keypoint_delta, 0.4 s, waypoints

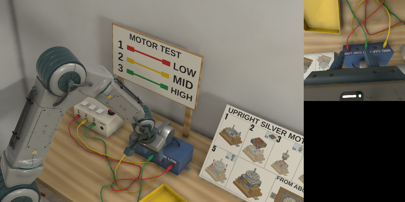R 53 970 986, 20 94 28, -82 0 57, 55. Base. Camera 1901, 3 60 80, 100 -5 0

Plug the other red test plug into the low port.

R441425481498500499498500497 B500500500
